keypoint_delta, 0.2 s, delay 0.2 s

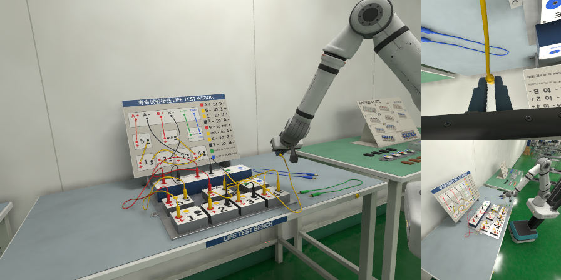R 282 270 1030, -5 59 80, -100 1 -7, 11. Base. Camera 421, -1 19 98, 100 7 0

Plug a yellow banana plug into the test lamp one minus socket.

R433439485549538450571538466 B500500500
